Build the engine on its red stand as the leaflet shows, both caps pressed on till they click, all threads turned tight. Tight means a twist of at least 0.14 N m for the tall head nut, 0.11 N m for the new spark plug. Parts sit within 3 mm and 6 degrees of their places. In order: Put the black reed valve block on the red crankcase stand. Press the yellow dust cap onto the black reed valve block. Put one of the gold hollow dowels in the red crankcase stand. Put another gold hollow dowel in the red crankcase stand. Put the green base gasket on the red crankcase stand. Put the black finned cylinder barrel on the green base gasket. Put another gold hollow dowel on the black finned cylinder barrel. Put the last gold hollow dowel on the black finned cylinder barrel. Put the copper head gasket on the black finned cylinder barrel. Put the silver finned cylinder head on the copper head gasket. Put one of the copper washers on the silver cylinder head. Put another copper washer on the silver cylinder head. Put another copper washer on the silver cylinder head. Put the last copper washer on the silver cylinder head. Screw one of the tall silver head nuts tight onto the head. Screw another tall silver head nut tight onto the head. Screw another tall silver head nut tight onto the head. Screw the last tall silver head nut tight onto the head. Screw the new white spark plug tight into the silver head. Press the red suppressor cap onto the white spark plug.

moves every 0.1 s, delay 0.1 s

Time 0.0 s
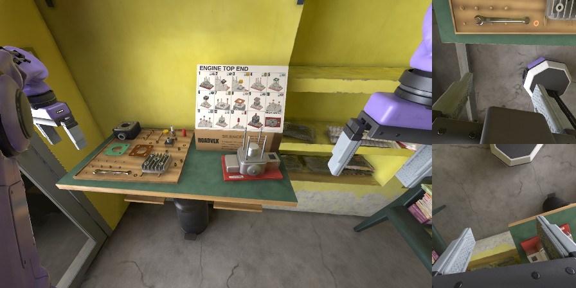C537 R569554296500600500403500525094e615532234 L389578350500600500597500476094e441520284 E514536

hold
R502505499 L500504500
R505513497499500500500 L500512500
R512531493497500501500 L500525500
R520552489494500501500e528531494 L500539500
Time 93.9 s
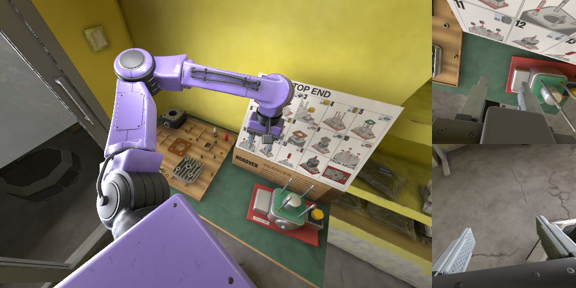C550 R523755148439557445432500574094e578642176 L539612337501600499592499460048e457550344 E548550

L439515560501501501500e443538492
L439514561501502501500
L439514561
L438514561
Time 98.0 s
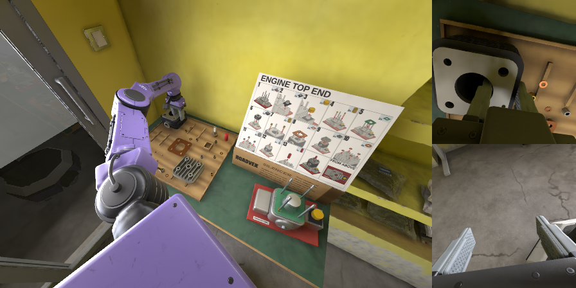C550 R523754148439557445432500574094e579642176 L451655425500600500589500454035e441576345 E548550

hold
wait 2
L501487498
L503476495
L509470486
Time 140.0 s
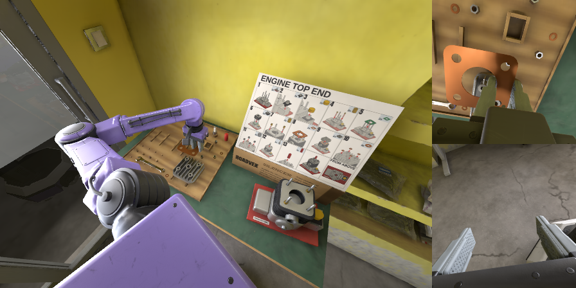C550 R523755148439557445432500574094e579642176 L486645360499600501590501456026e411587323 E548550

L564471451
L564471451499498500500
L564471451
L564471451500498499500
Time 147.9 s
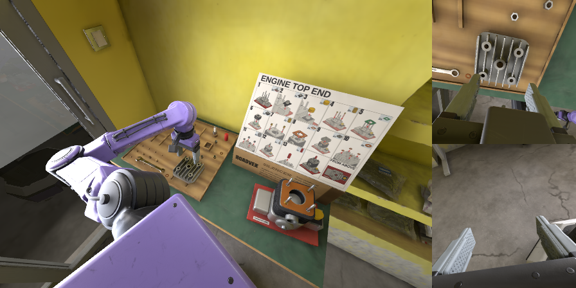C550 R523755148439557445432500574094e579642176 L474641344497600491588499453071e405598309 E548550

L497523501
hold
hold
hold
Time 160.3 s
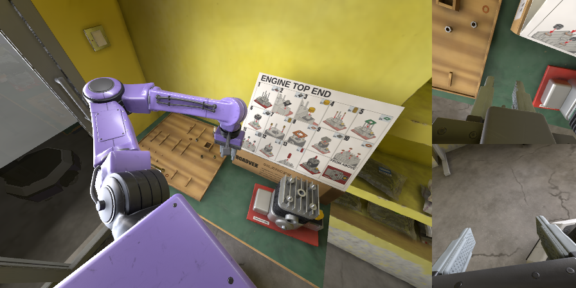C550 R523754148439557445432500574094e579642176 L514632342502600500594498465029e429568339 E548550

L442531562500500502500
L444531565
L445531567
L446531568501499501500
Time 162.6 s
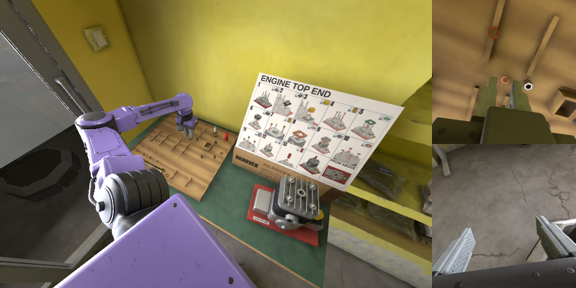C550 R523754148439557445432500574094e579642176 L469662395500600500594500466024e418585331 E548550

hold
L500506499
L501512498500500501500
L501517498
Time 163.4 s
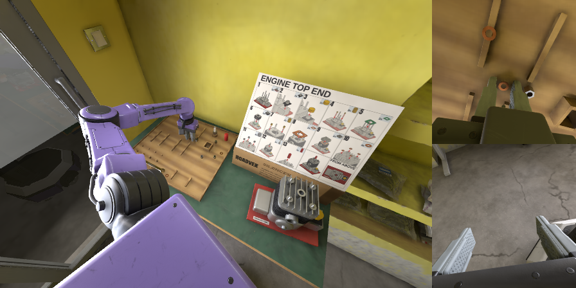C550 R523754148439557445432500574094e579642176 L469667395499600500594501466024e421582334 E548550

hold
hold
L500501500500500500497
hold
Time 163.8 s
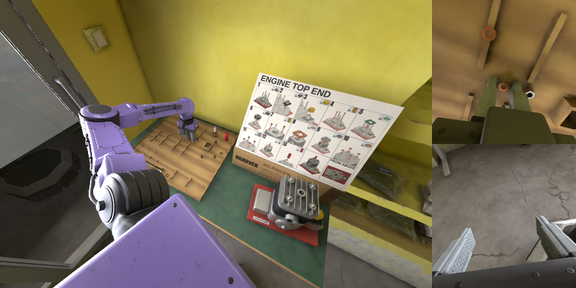C550 R523755148439557445432500574094e579642176 L469667395500600500594500466023e421581334 E548550

L499501500500500500497
hold
L499501500500500500497
hold
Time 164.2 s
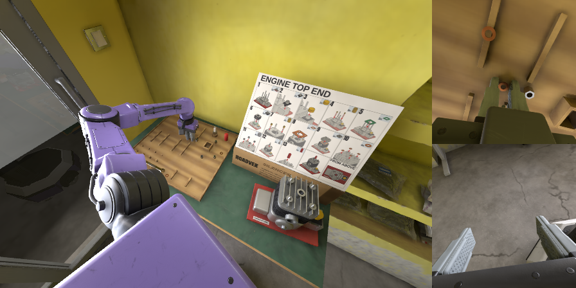C550 R523754148439557445432500574094e579642176 L469667395500600500594500466015e421581334 E548550

L500501500500500500497
hold
L500501500500500500497
hold
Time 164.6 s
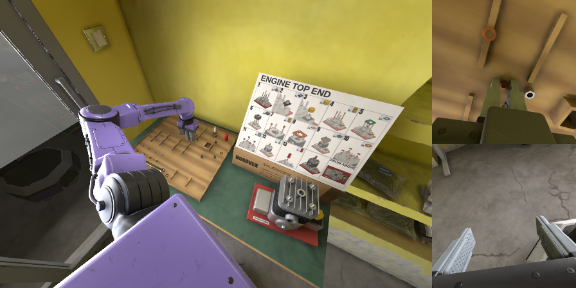C550 R523754148439557445432500574094e579642176 L469667395500600500594500466014e421581334 E548550

hold
L501488498
L504477495
L511471487e489522487
L520473477
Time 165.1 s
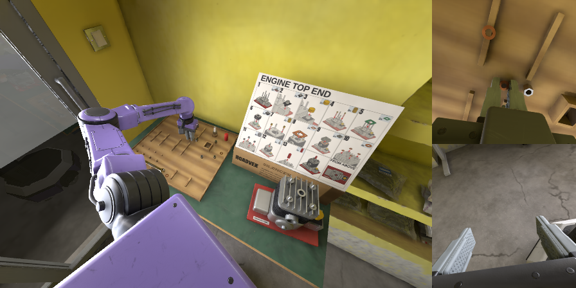C550 R523754148439557445432500574094e579642176 L469665394500600500594500466014e419584332 E548550

L533474463
L544472452500501501500
L551470443
L554467439
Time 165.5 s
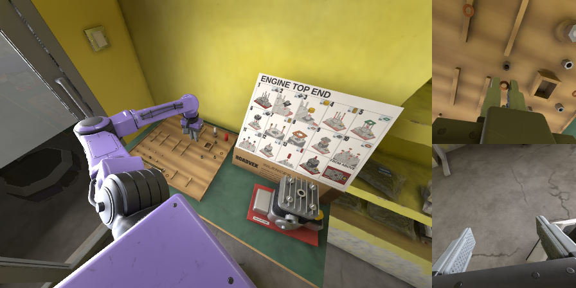C550 R523755148439557445432500574094e578642176 L478656385500600501594500466014e417588329 E548550

L556467436499501500500
L556467436
L557467435499502499500
L556467435
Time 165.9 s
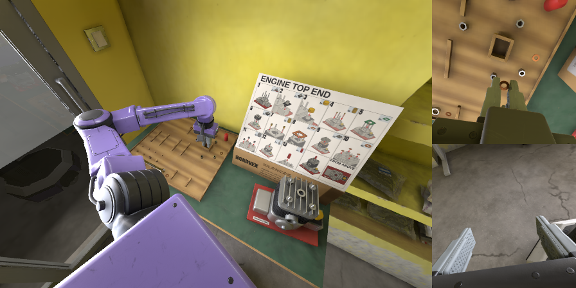C550 R523755148439557445432500574094e578642176 L496646366499600501594501465014e419583332 E548550

L556467435
L556467435499501500500
L556467436
L557467435499501500500
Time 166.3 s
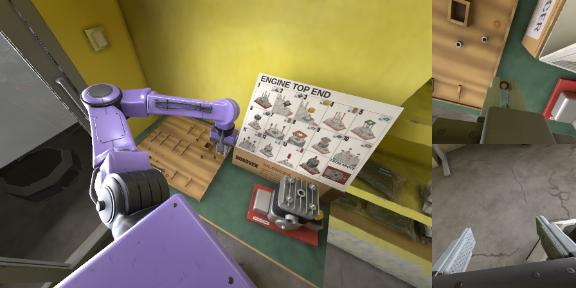C550 R523755148439557445432500574094e578642176 L514635346500600502593501464014e431566340 E548550

L557467435
L557467435e571447494
L557468435499501499500e571455488
L557468435e570461482
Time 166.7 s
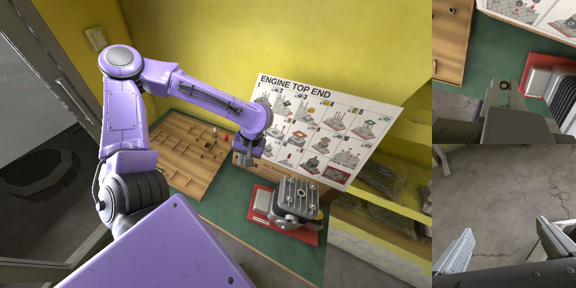C550 R523755148439557445432500574094e578642176 L531624326499600502593502463014e453545342 E548550

L556468435e568465476
L554468437499501499500e564470472
L547472445
L539479455
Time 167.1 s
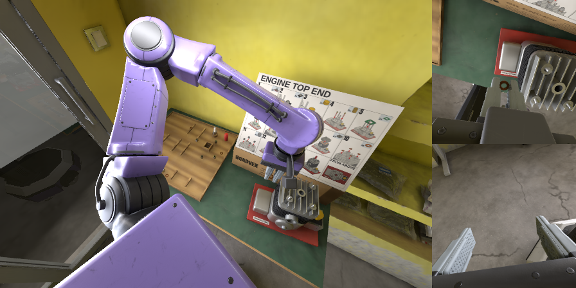C550 R523754148439557445432500574094e579642176 L549614306499600502593501462014e475533335 E548550

L526495470498501499500
L515509482
L507513492
hold
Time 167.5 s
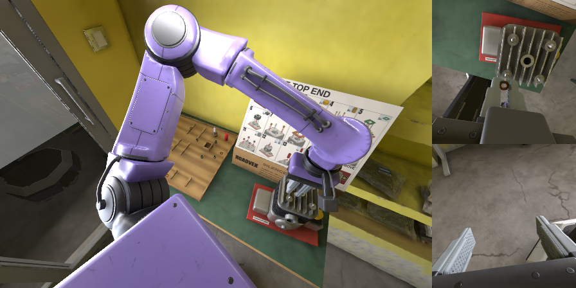C550 R523755149439557445432500574094e578642176 L559610294500600501592501461014e487529329 E548550

L501504499500500500500
hold
hold
hold
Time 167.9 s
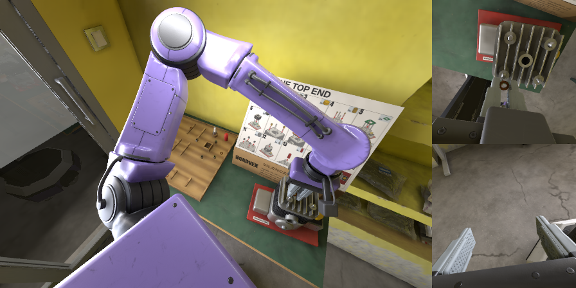C550 R523755148439557445432500574094e579642176 L560613293500600501592501461014e489530328 E548550

L500509500e503506504
L500518500500500499500
L500523499
L500521499
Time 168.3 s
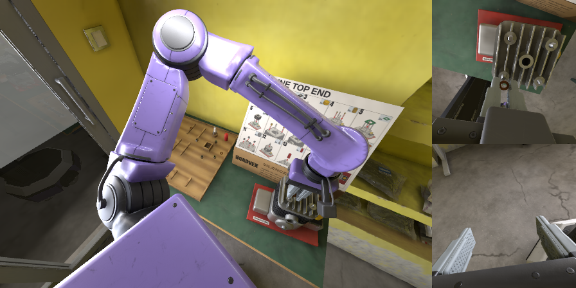C550 R523755148439557445432500574094e579642176 L560615293500600501592501461014e490531329 E548550

L499516500
L499511500
L500508500
hold
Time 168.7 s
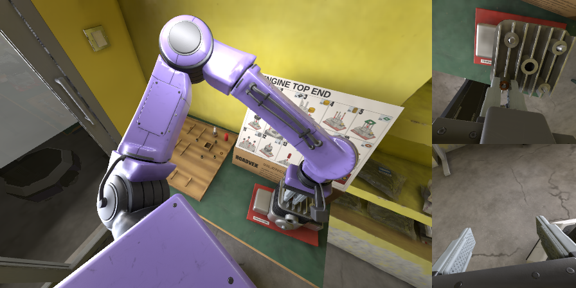C550 R523755148439557445432500574094e579642176 L560621293501600501592500461014e492533330 E548550

hold
hold
L500500500500500500511
hold
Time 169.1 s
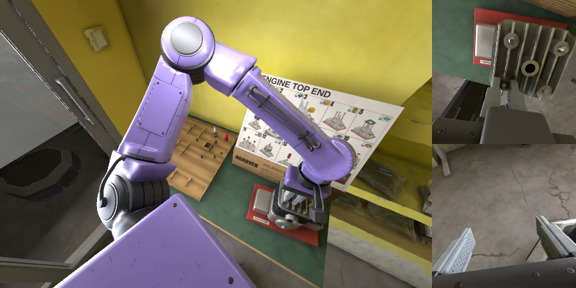C550 R523755148439557445432500574094e579642176 L560621293501600501592500461014e492533330 E548550

hold
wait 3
L499488501
L496478503e488494501
L487477509500501500500e478495505
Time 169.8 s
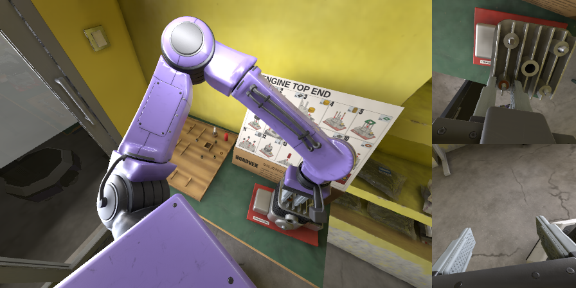C550 R523755148439557445432500574094e578642176 L560621293500600501592500461025e492533329 E548550

L476486517e468499511
L461495528e453504518
L449499538500501500500e438510521
L440500545e424518522
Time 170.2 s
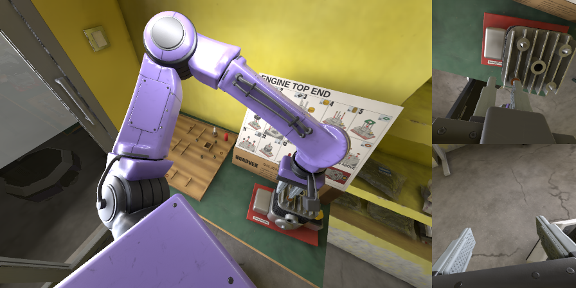C550 R523755149439557445432500574094e578642176 L554615298501600501592500460025e482532333 E548550

L434500549500501501500e415527519
L432501550500501501500e411537513
L433502551500502501500e411548507
L437507553e417559501
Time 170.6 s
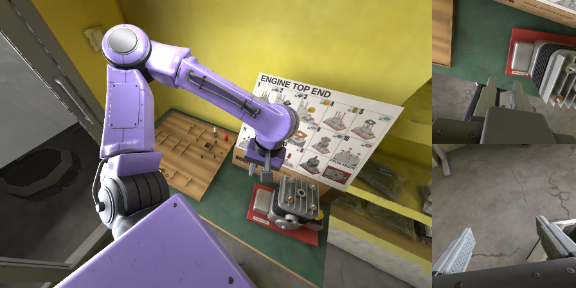C550 R523754148439557445432500574094e579642176 L534615313501600501592499460025e456539339 E548550

L442512557500502501500e427568495
L449519561e440574491
L455525565e454576488
L459529567501501502500e467570485
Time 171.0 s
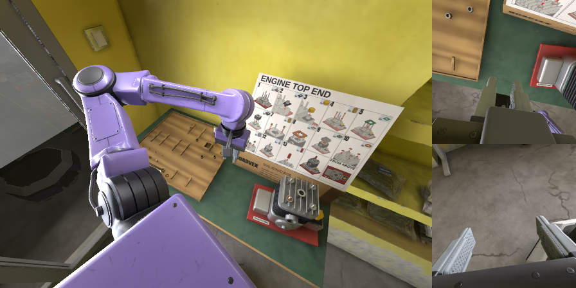C550 R523755148439557445432500574094e579642176 L515618331502600500591498458025e431560338 E548550

L460531569501501502500e474557484
L460531570501502502500
L459532570
L459532571
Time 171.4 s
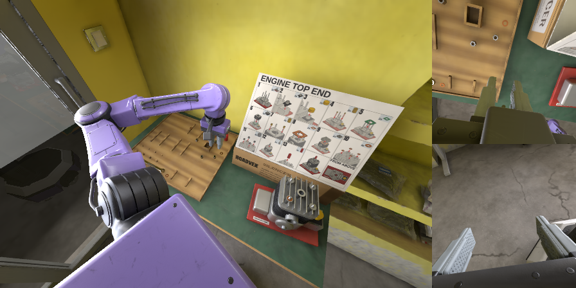C550 R523755148439557445432500574094e579642176 L503627352502600500590498457025e420581333 E548550

L459532571501501501500
L460532571501501501500
L460531571
L460531571501501501500
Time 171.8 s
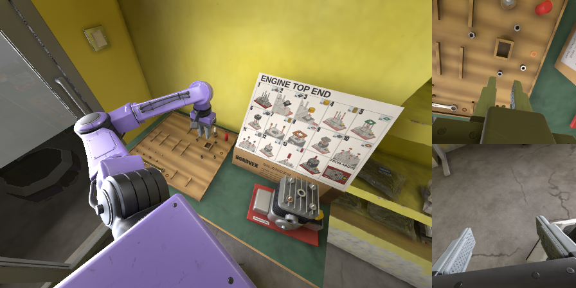C550 R523755148439557445432500574094e579642176 L490637375501600499589499455025e418586331 E548550

L460530571
L460530570501501500500
L462527568502501500500e540449526
L467522560
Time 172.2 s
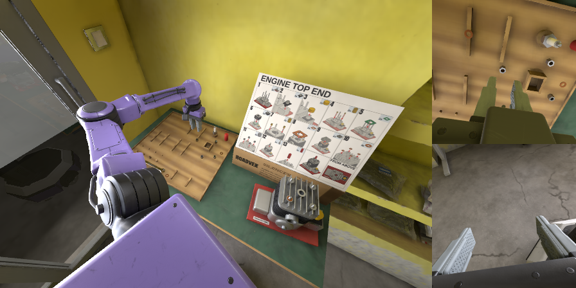C550 R523754148439557445432500574094e579642176 L478648396501600498589498454025e423577335 E548550

L474517549503501501500
L484519533
L492523520
L497519510
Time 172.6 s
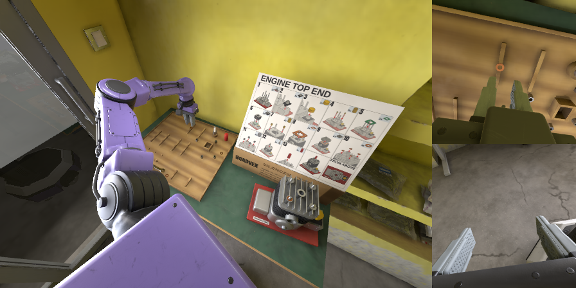C550 R523754148439557445432500574094e579642176 L468655412500600498589499454025e436567343 E548550

L499512505
hold
hold
hold
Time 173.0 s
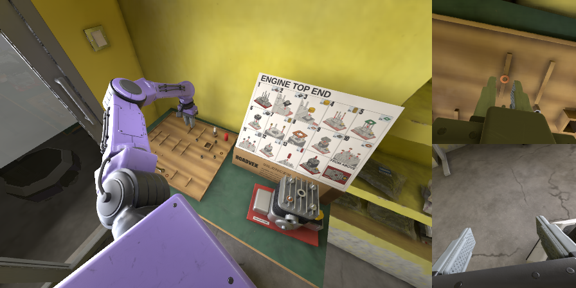C550 R523754148439557445432500574094e579642176 L468660415500600499588500453025e440568344 E548550

L501506500501500500500
L502512500
L501517499
L501517500
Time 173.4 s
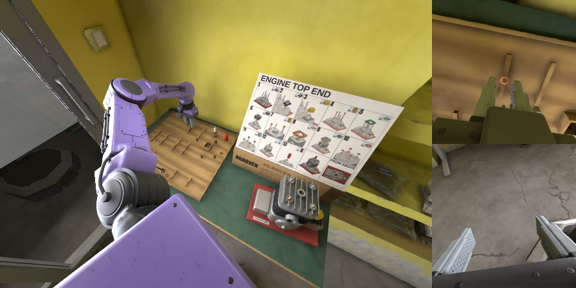C550 R523754148439557445432500574094e579642176 L468661415500600500588500453025e441569345 E548550

L500512500
hold
hold
hold
